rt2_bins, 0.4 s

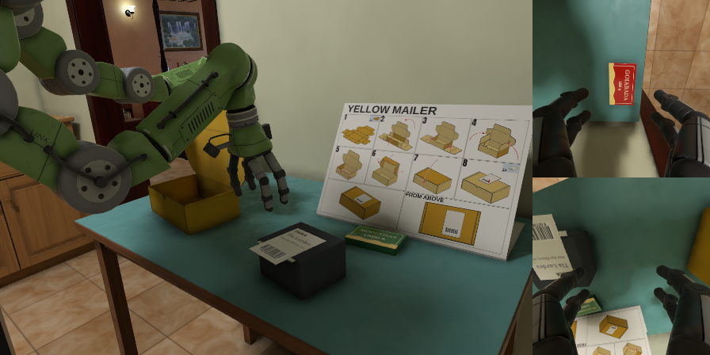R 436 -149 128, 14 0 -99, 0 100 0, 100, tips 19 -58 147, 18 58 147, -18 58 147, -18 -57 147. L 615 427 118, 0 -1 -100, -24 97 -1, 92, tips 18 54 146, 18 -54 147, -18 -54 147, -18 54 147. Base. Camera 58 -778 388, 51 81 -29, 83 -55 -8

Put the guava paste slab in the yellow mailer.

0 129 128 128 128 128 128 54 128 128 128 128 128 128 128 128 128 128 128 128 128 129 82 129 128 129 68 128 128 128 128 128 128 128 128 128 128 128 128 128 128 128
